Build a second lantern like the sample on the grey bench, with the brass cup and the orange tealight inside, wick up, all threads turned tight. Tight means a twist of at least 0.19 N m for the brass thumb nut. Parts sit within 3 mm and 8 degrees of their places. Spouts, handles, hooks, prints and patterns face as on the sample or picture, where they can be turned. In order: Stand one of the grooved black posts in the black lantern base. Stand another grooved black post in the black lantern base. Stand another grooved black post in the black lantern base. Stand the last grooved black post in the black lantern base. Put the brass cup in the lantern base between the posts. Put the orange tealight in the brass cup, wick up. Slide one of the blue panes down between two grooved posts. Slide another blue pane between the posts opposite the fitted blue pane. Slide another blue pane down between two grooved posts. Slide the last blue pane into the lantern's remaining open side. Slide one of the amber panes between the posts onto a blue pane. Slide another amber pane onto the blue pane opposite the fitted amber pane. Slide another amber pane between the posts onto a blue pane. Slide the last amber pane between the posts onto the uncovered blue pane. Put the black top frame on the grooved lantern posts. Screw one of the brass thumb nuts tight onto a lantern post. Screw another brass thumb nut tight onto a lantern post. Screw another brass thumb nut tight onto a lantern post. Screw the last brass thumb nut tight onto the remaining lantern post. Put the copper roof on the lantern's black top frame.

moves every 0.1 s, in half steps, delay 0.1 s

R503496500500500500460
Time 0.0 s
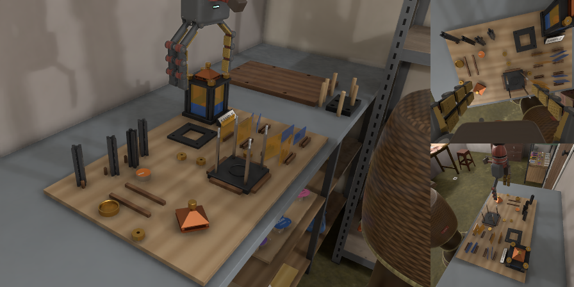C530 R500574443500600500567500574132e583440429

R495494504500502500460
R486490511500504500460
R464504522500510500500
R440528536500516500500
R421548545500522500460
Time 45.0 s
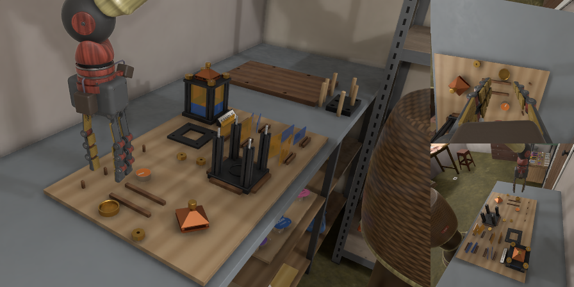C530 R454611407502600500410501544054e542484413

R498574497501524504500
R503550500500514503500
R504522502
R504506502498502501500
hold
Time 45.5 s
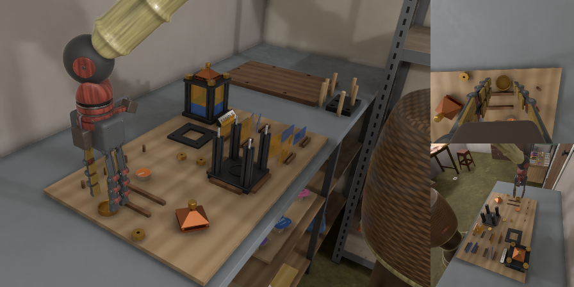C530 R453623407501600500416500555054e539492412

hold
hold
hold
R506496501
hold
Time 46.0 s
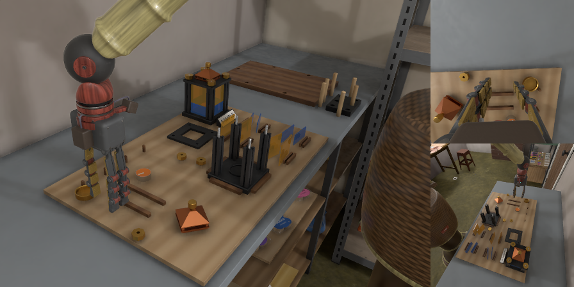C530 R453623407500600500416500555054e539492412

hold
hold
hold
R498484504501496502500
R489476511501490502500
R466478528500482500500
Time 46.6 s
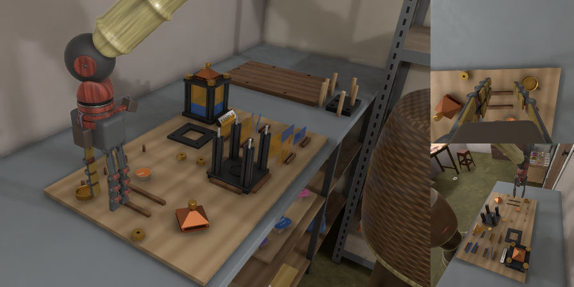C530 R452621408500600501415499552054e539491413

R448492545499476498500
R436500554500474500500
R441500551501476502500
R463506534500482503500
R487512515500488503500
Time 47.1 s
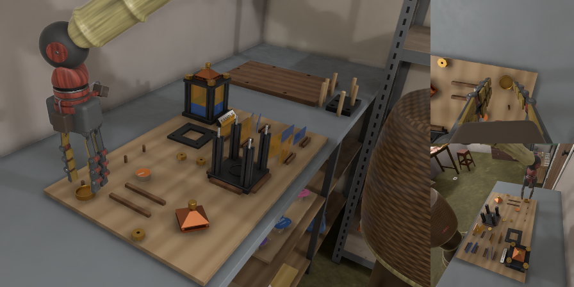C530 R438621419501600500406500534054e533504419

R500508503
R503500500501498502500
hold
hold
hold
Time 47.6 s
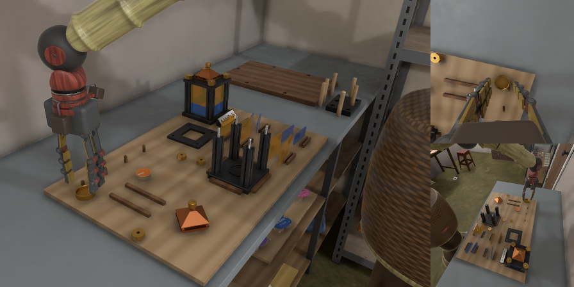C530 R437623420500600500405500531054e532506419

R504508499
R506520498
R506526498
R502520499
R503508500
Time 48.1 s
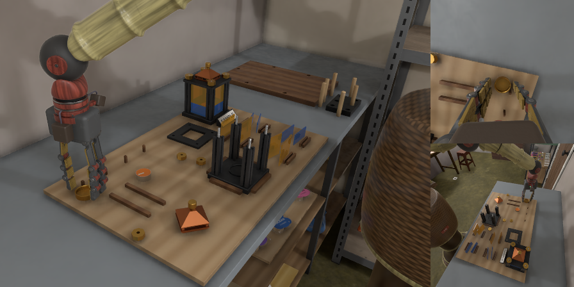C530 R437628420500600500405500531054e532509419

hold
hold
R503496500500500500481
hold
hold
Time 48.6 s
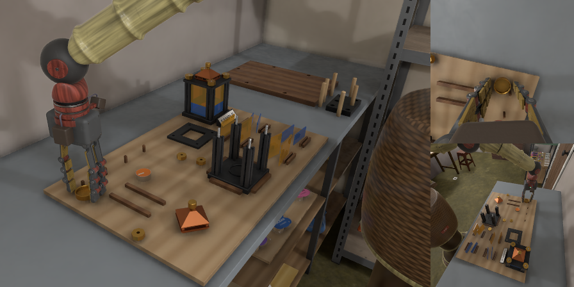C530 R437629420500600500405500531054e531510419

R504494499
hold
hold
hold
hold
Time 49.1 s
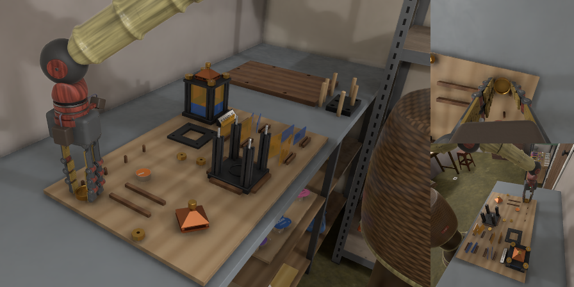C530 R437629420500600500405500531041e531510419

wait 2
R503494500
R503476500
R503452500
R508420501
R518400504
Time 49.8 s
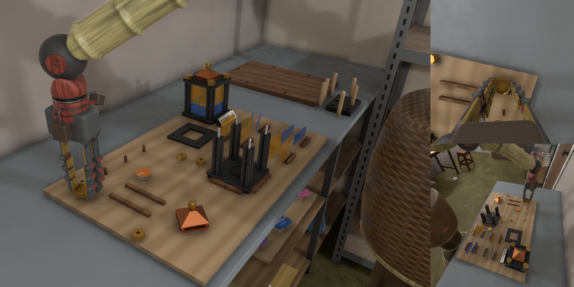C530 R437623420500600500405500531041e533504419

R539394511500502500500
R559402518499504498500
R583424522499508498500
R596442527500510497500
R609460530500510497500
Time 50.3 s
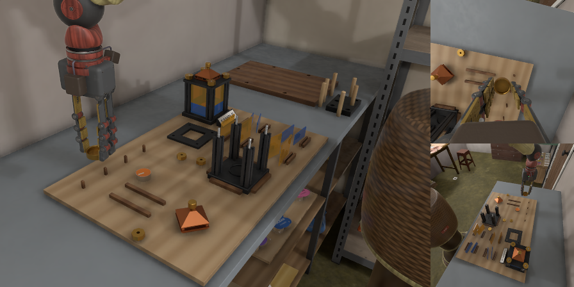C530 R450601423499600500406499535041e545477421

R612470530500510497500
R612474530500510497500
R612476530500510497500
R612474530502510499500
R613476532502510499500
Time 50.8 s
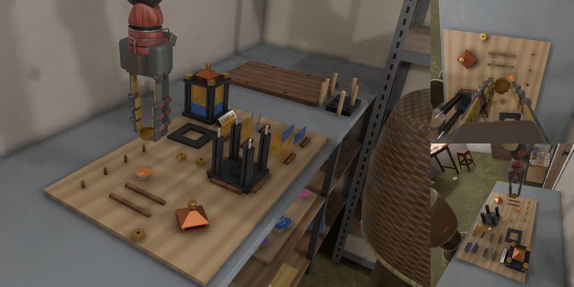C530 R478594431499600500410499543041e563457425

R613474532499510498500
R613476532499510498500
R613480532500510497500
R610486532500508497500
R603510529500510497500
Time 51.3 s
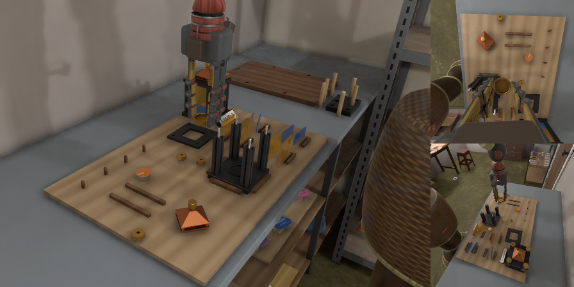C530 R506589439499600500414499551041e582444428

R593538527502510499500
R570574519
R541594511
R518604504
R506596501500500500500
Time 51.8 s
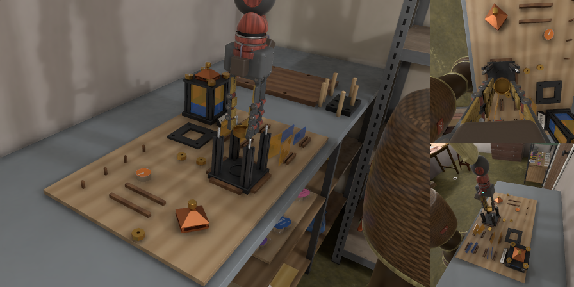C530 R524606444500600500416500555041e578451432

R504574499
R506546501
R506518501
hold
R502496499
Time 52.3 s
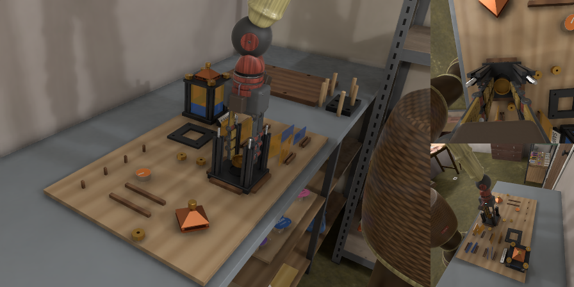C530 R524620444500600500417500555041e572458433

hold
hold
hold
R503504500
R503512500
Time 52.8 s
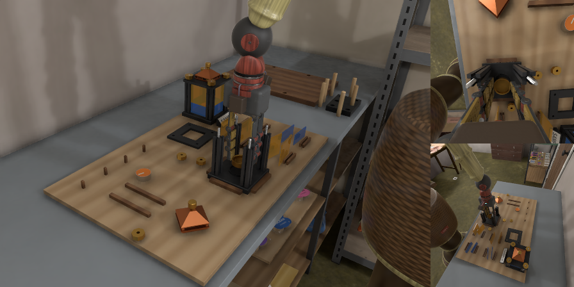C530 R524620443500600500416500555041e571458433

R502516499
R500514500
R502512499
R503510500
R504506499
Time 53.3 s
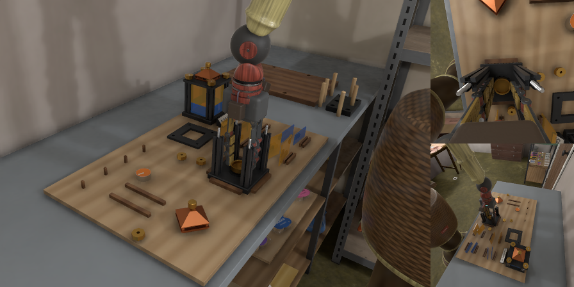C530 R523625443500600500416500555041e568462434

hold
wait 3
R503498500500500500510
hold
hold
hold
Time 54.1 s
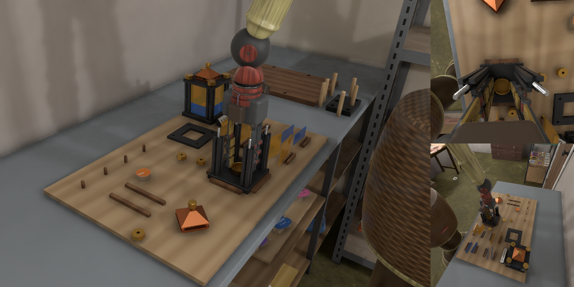C530 R523626443500600500416500555042e568462434

hold
hold
R503484500
R503466500
R503440500
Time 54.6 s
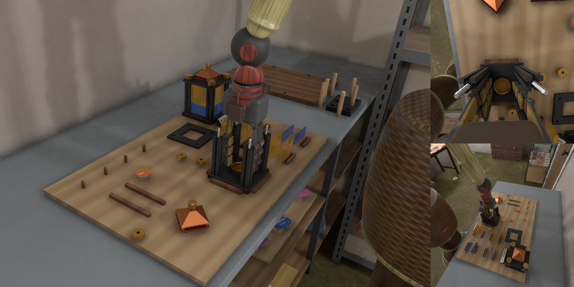C530 R523623443500600500416500555051e570460434

R503416500
R500398500
R500388500
R492388499
R478392497
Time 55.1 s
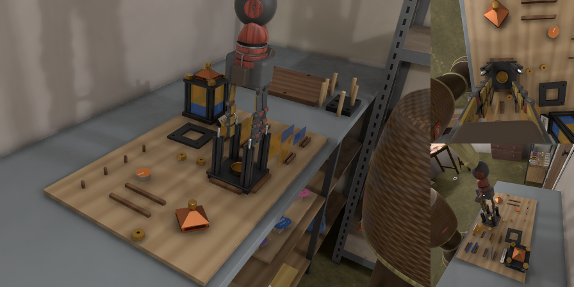C530 R523599443499600501416499555051e584445430

R451416495499500498497
R421450492499500498497
R400490491
R393520489
R399534490
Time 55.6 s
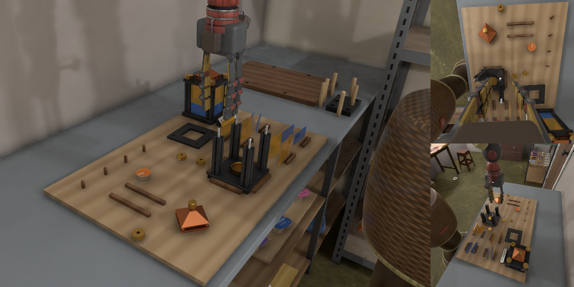C530 R503589442502600500416501555050e577447429

R401536490
R403538489
R401540490
R407552491
R416564492
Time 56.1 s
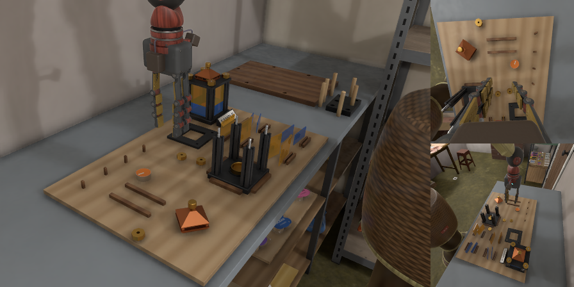C530 R477600439501600500417501555048e557464429

R437578493
R458586494
R480578497
R496558498
R501532502
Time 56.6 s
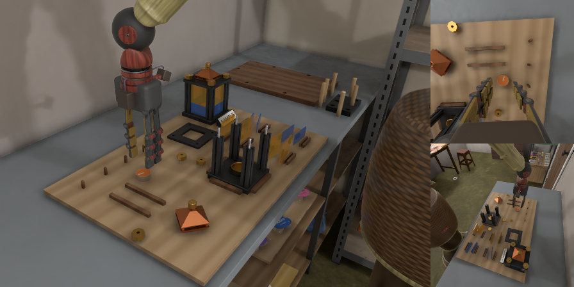C530 R466620438501600500417501555048e546481429

hold
hold
R502496499
hold
hold
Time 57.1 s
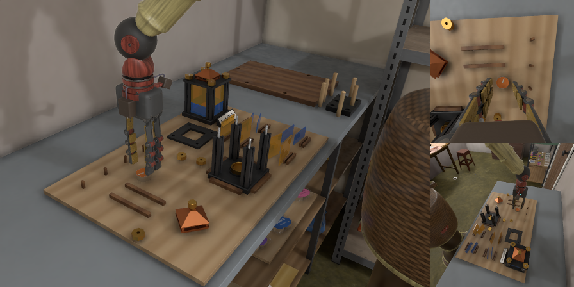C530 R467622438500600500417500555048e545483429

R501508502
R501520502
R504526502
R503520500
R504510499
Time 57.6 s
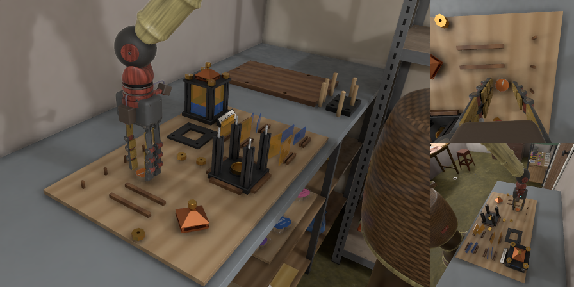C530 R466627438500600500417500555048e543486430

R504500499
hold
R503494500501500502484
hold
R503496500500500500500
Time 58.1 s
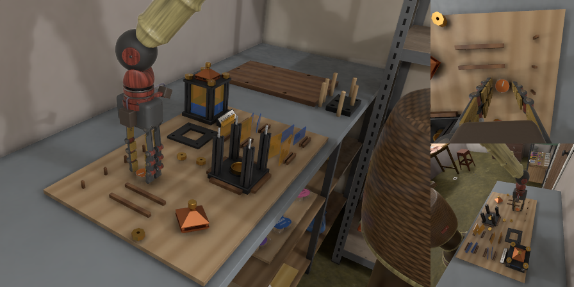C530 R466628438500600501416500555048e544486429

hold
hold
hold
R503494500
R503478500
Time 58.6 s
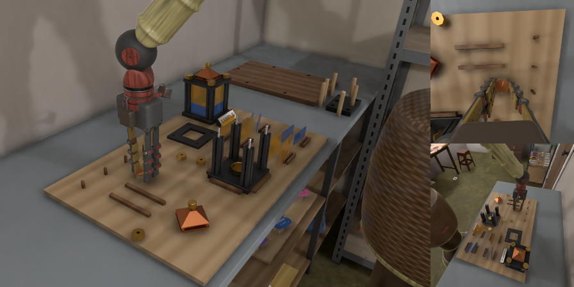C530 R466628438500600500416500555034e543486429

R503456500500500500497
R506428501
R513410500
R527398502
R546400505
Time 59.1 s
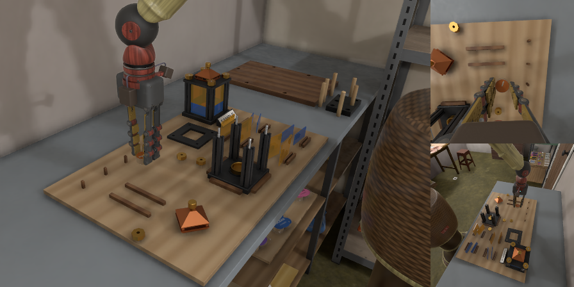C530 R469611438500600500417500555034e550474429

R568414506
R582428508
R596444510
R601454510
R606462510
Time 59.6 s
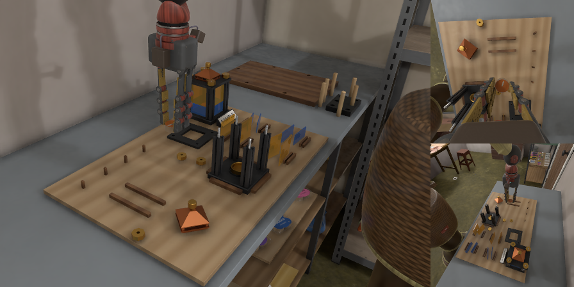C530 R489594440499600500416499555034e568454429

R606466510
R609470510
R609478510
R601506510
R590538509
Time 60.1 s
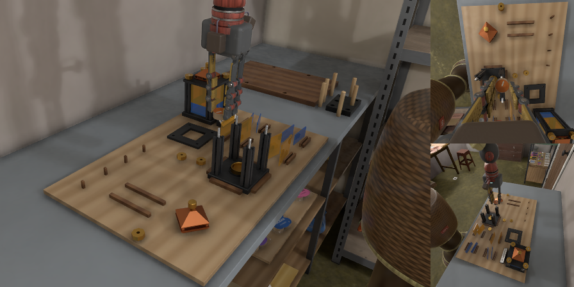C530 R515589443499600500416499555034e586442429

R562574505
R532592503
R514598502
R506588501
R506566501
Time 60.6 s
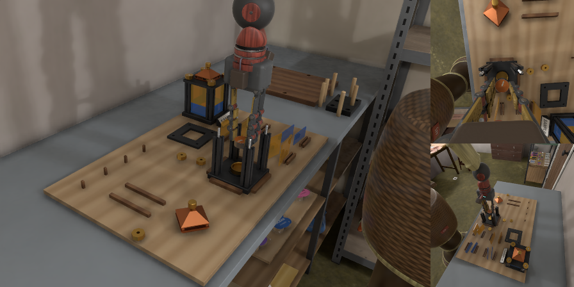C530 R523611444501600500416501555034e577452432

R504542499
R504518499
hold
hold
R501504502
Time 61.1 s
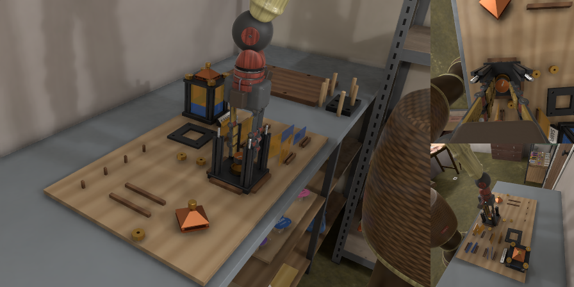C530 R524617444500600500416500555034e573456433

R501510502
R503514500
R503512500
R503512500
R503510500
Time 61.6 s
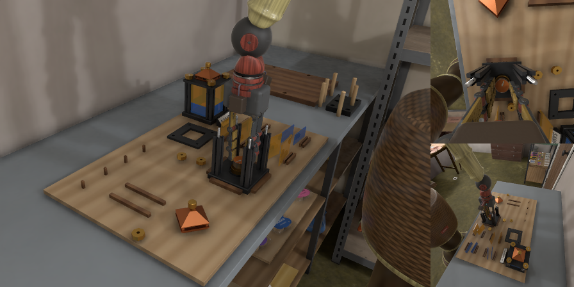C530 R524621444500600500416500555034e571459434

R503510500
R503510500
hold
hold
hold
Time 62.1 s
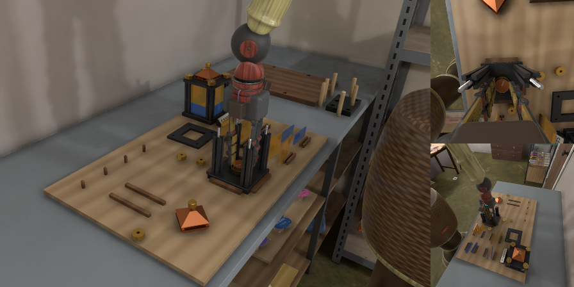C530 R524623444500600500416500555034e570461434

R503498500501500502511
hold
hold
hold
hold
hold
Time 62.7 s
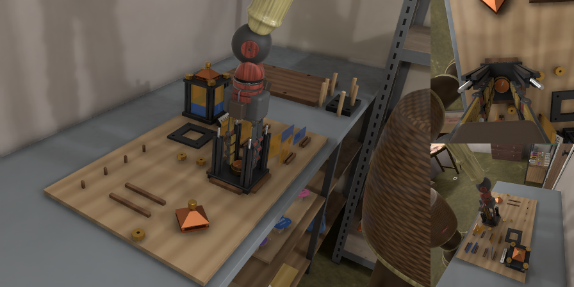C530 R524624444500600501416500555045e570461434

hold
hold
R503476500
R503452500
R500422500
R504404502
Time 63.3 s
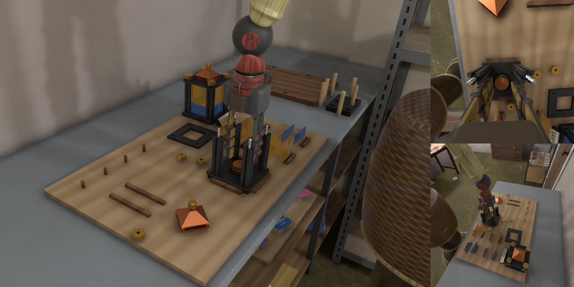C530 R524616444500600501416499555045e575455433

R510390510
R520392523499500498472
R538414546499502498500
R555444569499504498500
R567476584499506498500
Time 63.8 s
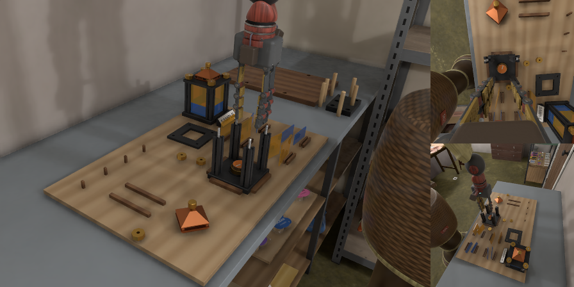C530 R531593452499600500417499556040e592441434

R571500592502506499500
R572514591502504499500
R572518591502504499500
R574520590502506499500
R573524588
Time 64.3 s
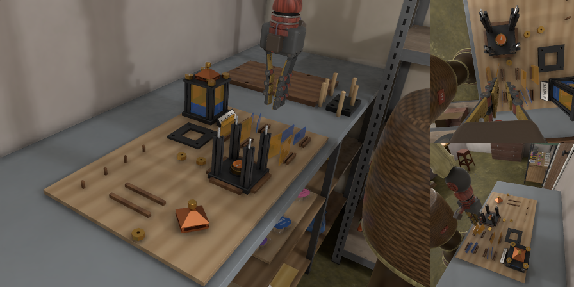C530 R548596475499600499420500560017e599441444

R569536583502504499500
R563554575502506499500
R548574556
R531584537
R515572516
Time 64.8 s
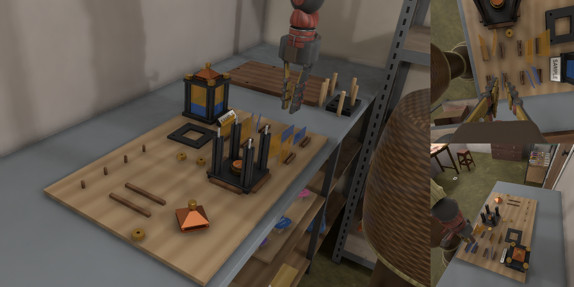C530 R561611492500600499422501562017e597449459

R508550504
R504524499
R506508498503500500500
hold
hold
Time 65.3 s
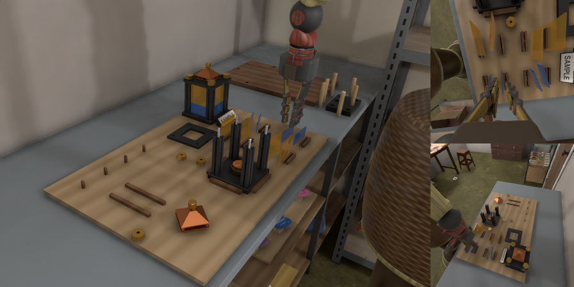C530 R562618492500600500422500562017e594454462

hold
hold
R500498500
hold
hold
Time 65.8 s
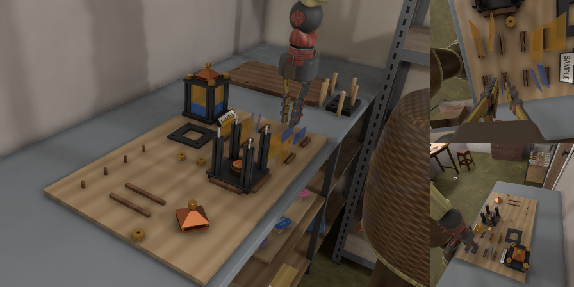C530 R561618492500600500422500562017e593454462

hold
R504512502500498500500
R504528502
R506536501
R503528500
R503514500
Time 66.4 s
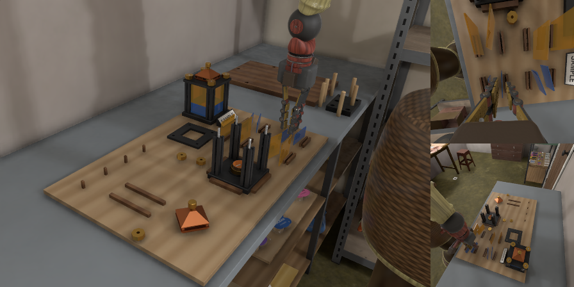C530 R561625493500600500421500562017e590459465

hold
hold
R503498500500500500483
hold
hold
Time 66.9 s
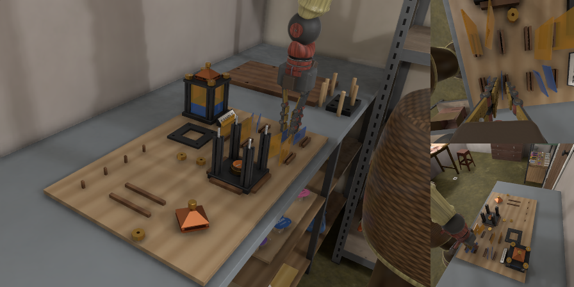C530 R562626493500600500421500562017e590459466

hold
hold
hold
hold
hold
